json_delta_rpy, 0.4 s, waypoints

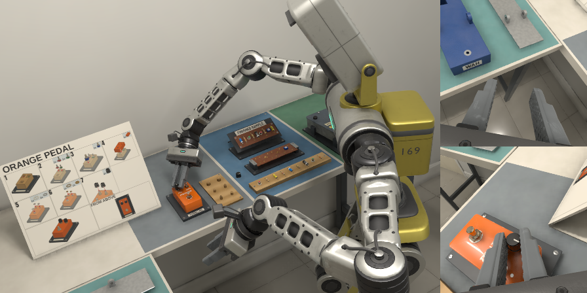R 592 -135 69, 25 77 -58, 95 -31 0, 16. L 438 277 162, 73 -10 -68, -14 -99 0, 39. Base. Camera 255 1098 982, 12 -84 -53, -99 -6 -14

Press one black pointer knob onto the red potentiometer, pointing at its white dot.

{"right": {"position": {"x": 0.0, "y": -0.1, "z": -0.1}, "rotation": {"roll": -0.8, "pitch": 0.1, "yaw": 0.4}, "grip": 0.28}, "left": {"position": {"x": 0.0, "y": 0.0, "z": -0.3}}}
